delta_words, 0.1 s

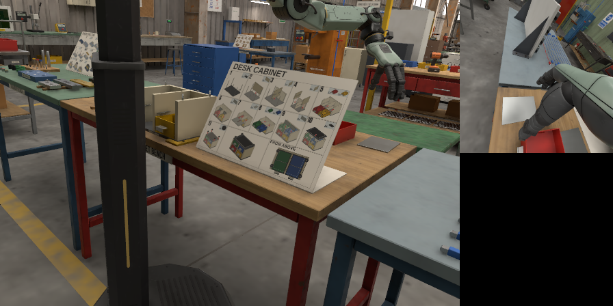R 561 182 1236, 7 100 7, 30 4 -95, 115, tips 19 -13 147, 27 125 149, 5 125 150, -16 127 145. Base. Camera 1233, 2 34 94, 100 -6 0

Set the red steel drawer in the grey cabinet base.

R right 0 tipaway 0t500500500i500500500m500500500r500500500 B500500500
